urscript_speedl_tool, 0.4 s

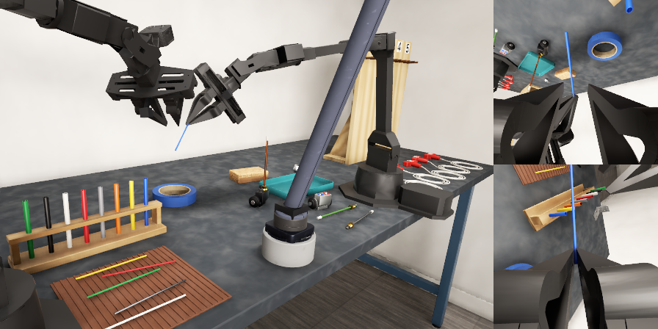R -116 115 754, -68 63 -37, -60 -77 -22, 1. L -139 100 665, 21 69 69, -97 9 21, 24. Camera 1140, 1 26 96, 100 -5 0

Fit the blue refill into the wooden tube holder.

speedl(in_tool([0.029, 0.096, 0.015, -0.04, -0.02, -1.18]), a=5) # right
rq_move(255) # right
speedl(in_tool([0.116, 0.101, -0.152, -0.02, 0.13, 0.22]), a=5) # left
rq_move(163) # left
